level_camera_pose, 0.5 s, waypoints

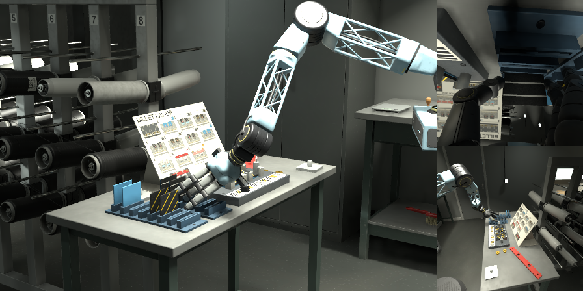R -52 601 1974, -58 70 41, -57 1 -82, 79, tips 0 -22 175, 30 107 170, 0 79 180, -30 107 170. Base. Camera 1509, 0 22 98, 100 0 0
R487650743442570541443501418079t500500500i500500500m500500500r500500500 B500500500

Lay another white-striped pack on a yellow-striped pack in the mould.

R489633746449574543436500423064t500513495i500501499m500481504r500501500
